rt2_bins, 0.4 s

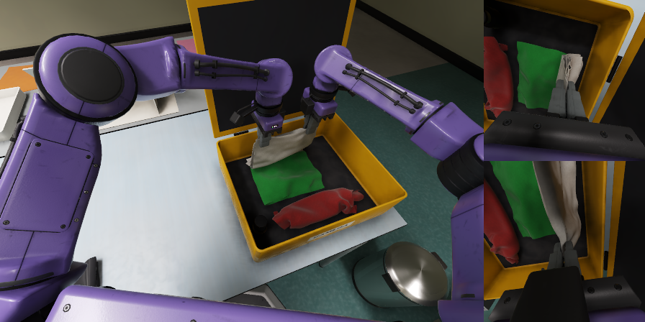R 614 -156 158, 0 0 -100, 90 43 0, 7. L 545 -14 160, 0 0 -100, 90 44 0, 6. Base. Head 6 54. Camera 122 7 643, 58 6 -81, 10 -100 0

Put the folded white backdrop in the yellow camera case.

0 111 120 106 128 128 128 240 111 120 106 128 128 128 242 128 128 128 128 128
